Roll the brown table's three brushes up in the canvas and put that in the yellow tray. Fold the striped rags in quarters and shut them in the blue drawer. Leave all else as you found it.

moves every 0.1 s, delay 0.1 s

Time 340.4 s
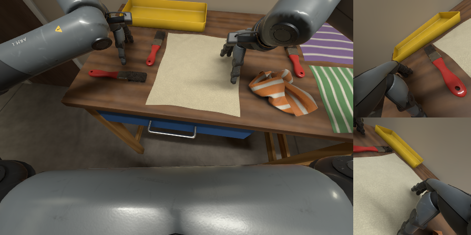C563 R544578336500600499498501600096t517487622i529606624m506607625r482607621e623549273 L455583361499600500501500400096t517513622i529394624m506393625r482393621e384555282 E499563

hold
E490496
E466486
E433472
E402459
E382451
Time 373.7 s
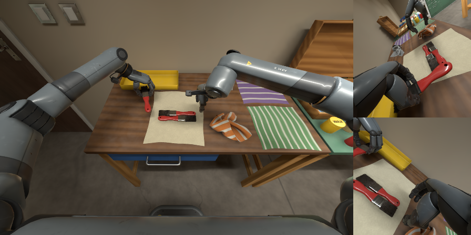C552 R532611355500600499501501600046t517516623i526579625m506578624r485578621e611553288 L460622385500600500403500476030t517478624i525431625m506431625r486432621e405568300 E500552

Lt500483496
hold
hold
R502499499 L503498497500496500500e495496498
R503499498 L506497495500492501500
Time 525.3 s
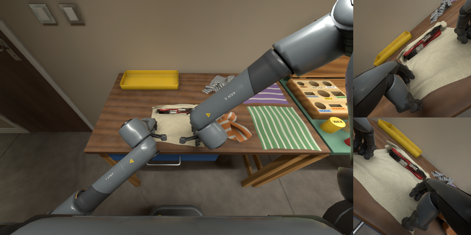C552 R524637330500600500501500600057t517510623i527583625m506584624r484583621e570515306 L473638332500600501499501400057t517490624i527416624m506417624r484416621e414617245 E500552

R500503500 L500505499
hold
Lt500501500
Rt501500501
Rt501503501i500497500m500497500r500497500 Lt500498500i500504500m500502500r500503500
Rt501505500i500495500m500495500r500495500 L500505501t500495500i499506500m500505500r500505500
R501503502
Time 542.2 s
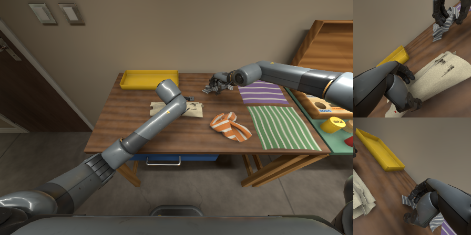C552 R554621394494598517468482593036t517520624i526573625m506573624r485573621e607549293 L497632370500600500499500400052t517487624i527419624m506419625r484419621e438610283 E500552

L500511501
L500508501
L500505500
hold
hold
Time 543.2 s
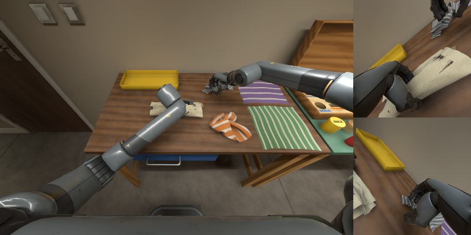C552 R554621394494598517468482593036t517520624i526573625m506573624r485573621e607549293 L497635370500600500499500400054t517488624i527418624m506418625r484418621e438610282 E500552

Lt500515500i501485500m500485500r499486500
Lt500516500i502483500m500483500r499485500
Lt500516498i501486499m500484500r499487500
hold
Li500497499r499494500
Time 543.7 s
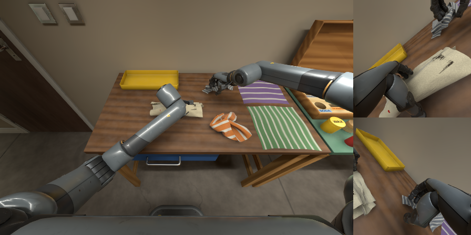C552 R554621394494598517468482593036t517520624i526573625m506573624r485573621e607549293 L497635371500600500499500400096t517512622i529395624m506394625r482397621e438610282 E500552

hold
L500500501
L500500502
L500500503
L500500503
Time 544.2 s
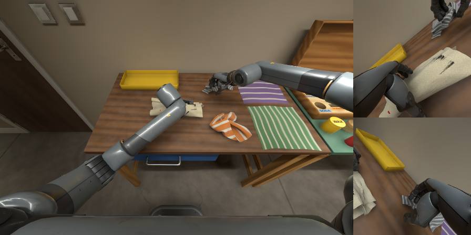C552 R554621394494598517468482593036t517520624i526573625m506573624r485573621e607549293 L497635371500600500499500400096t517513622i529394623m506393625r482393621e438610282 E500552

L500500503
L500500503
L500500503
L500500503
L500500503
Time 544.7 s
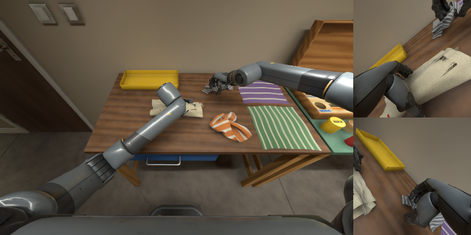C552 R554621394494598517468482593036t517520624i526573625m506573624r485573621e607549293 L497636373500600500499500400096t517513622i529394623m506393625r482393621e439609283 E500552

L500500503
L500501503
L500501503
L500501503
L499501503
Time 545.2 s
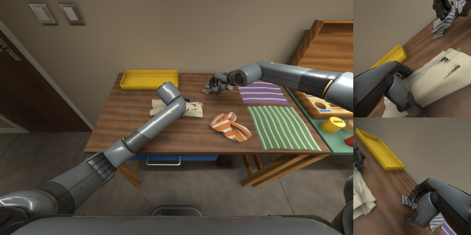C552 R554621394494598517468482593036t517520624i526573625m506573624r485573621e607549293 L497636375500600500499500400096t517513622i529394623m506393625r482393621e439609284 E500552

L499501503
L500500503
L500500503
L500501503
L500501502
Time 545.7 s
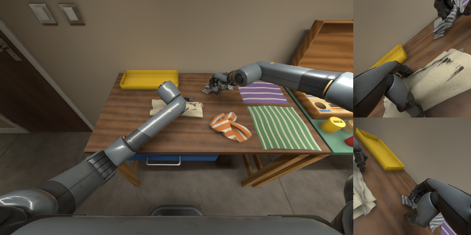C552 R554621394494598517468482593036t517520624i526573625m506573624r485573621e607549293 L497637377500600500499500400096t517513622i529394623m506393625r482393621e440608285 E500552

hold
hold
L500496500
L500492500
L500490500
L500492500
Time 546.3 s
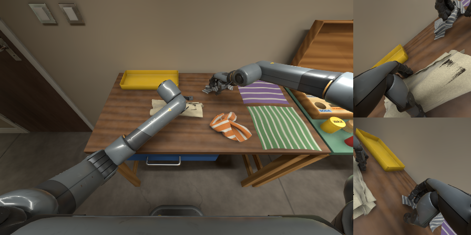C552 R554621394494598517468482593036t517520624i526573625m506573624r485573621e607549293 L497635377500600500499500400096t517513622i529394623m506393625r482393621e440608286 E500552

L500495500
hold
hold
hold
L500499498t500495502i499510502m500506500r500505500
L500498497t500489502i499515501m500511500r501511500
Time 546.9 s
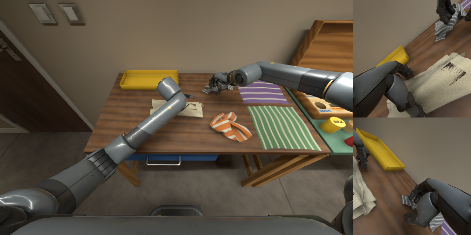C552 R554621394494598517468482593036t517520624i526573625m506573624r485573621e607549293 L497633377500600500499500400096t517513622i529395624m506393625r482393621e440607286 E500552

L500498497t500489502i499514501m500511500r501511500
L500498496t500488501i499510500m500511500r501511500
L499498496i499511500m500511500r501511500
L499498497i500504500m500512500r501511500
L500499497t500496499i500503500m500506500r500505500
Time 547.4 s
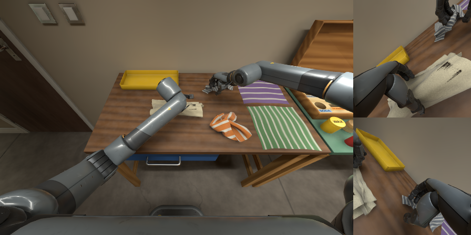C552 R554621394494598517468482593036t517520624i526573625m506573624r485573621e607549293 L497632375500600500499500400067t517497625i527416625m506411625r484412621e440608285 E500552

L500499497t500493499i500502500m500505500r500505500
L500499496t500492500m500503500
L500499496t500497500i500504500m500504500r501508500
L500500497i500501500m500501500r500501500
L500500497t500499500i500501500m500501500r500501500e496499499
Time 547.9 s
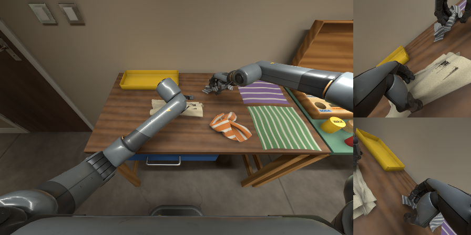C552 R554621394494598517468482593036t517520624i526573625m506573624r485573621e607549293 L497631373500600500499500400054t517490624i527420625m506419625r485421621e439609284 E500552

L500500496t500489499i500506499m500504499r500504500
R500500500 L500500496t500500499i500499500m500500499r500499500
L500501496t500501500i500498500m500499500
L500500496t500503500
L500500496
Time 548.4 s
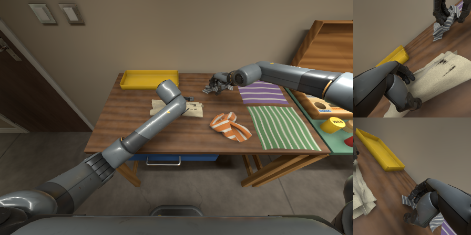C552 R554621394494598517468482593036t517520624i526573625m506573624r485573621e607549293 L497632371500600500499500400052t517488624i527420625m506419625r484419621e438609283 E500552

L500501497
L500502498
L500504499
L500506500
L499507500
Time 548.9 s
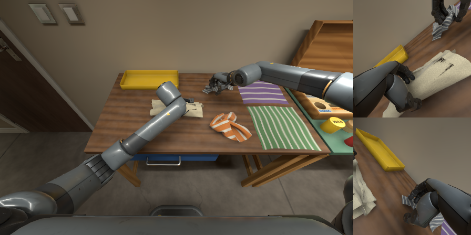C552 R554621394494598517468482593036t517520624i526573625m506573624r485573621e607549293 L497633370500600500499500400052t517487624i527419625m506419625r484419621e438610282 E500552

L500508499
L500508499
L500506500
L500504500
hold
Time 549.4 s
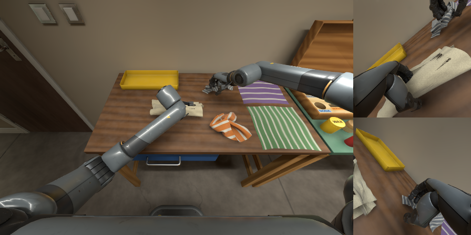C552 R554621394494598517468482593036t517520624i526573625m506573624r485573621e607549293 L497637370500600500499500400052t517487624i527419625m506419625r484419621e437611281 E500552

hold
hold
hold
Lt500494500i500505500m500505500r500505500
L500501501
Li500505500m500505500r500505500
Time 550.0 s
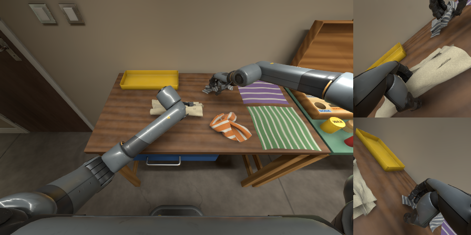C552 R554621394494598517468482593036t517520624i526573625m506573624r485573621e607549293 L497637370500600500499500400044t517483624i526423625m506422625r485423621e438611281 E500552

Lt500496500i499505500m500505500r500505500
L500501500t500496500i499505500m500505500r500505500
Li499506500m500505500r500506500
Lt500496500i499506500m500505500r501506500
Lt500495500i499506500m500506500r501506500
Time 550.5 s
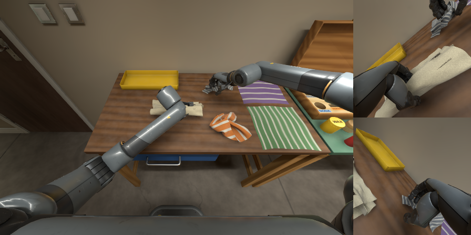C552 R554621394494598517468482593036t517520624i526573625m506573624r485573621e607549293 L497637370500600500499500400036t517481624i526429625m506428625r485430621e438611281 E500552

Li499507500m500506500r501506500
Lt500499499i499508499m500506499r501507499
Lt500498499i500504499m500507499r501507499
Lm500506499r501507499
Lt500497500m500506500r501506499
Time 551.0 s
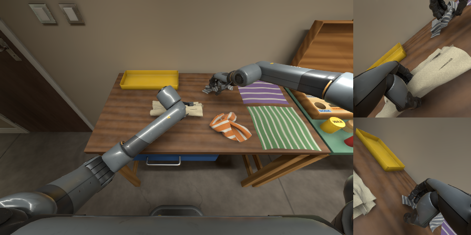C552 R554621394494598517468482593036t517520624i526573625m506573624r485573621e607549293 L497637370500600500499500400035t517485624i525433625m506435625r486437622e438611281 E500552

Lm500506500r501506499
Lm500501500r500504499
Lt500489499i500505499m500502499
Lt500482497i499508498m500504498
Lt501478496i499510497m500506497
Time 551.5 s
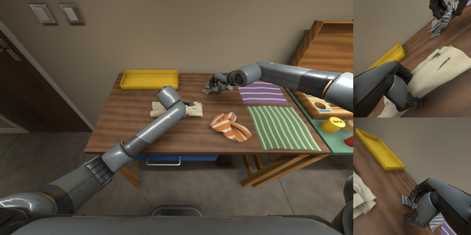C552 R554621394494598517468482593036t517520624i526573625m506573624r485573621e607549293 L497637370500600500499500400034t517486624i525434625m506436625r486439621e438611281 E500552

Lr500503499
Lm500506498
L499499500
L499497500
L500494500
